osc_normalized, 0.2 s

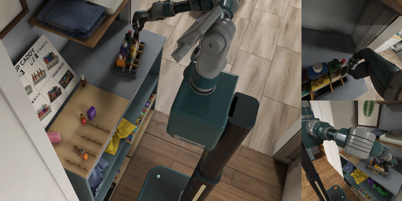R 476 -547 142, 14 13 -98, 79 -61 3, 9, tips 15 33 125, 24 58 126, 5 57 125, -10 43 56, -22 42 51. Base. Camera 42 571 1321, 15 -52 -84, -93 -36 6

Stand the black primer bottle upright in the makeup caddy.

[-0.001, 0.000, -0.037, 0.000, 0.000, 0.000, 1.00, -0.008, -0.002, -0.004, 0.000, 0.000, 0.000, 0.000, 0.000, 0.000, 0.000, 0.000, 0.000, 0.000, 0.000, 0.000, 0.000, 0.000, 0.000]
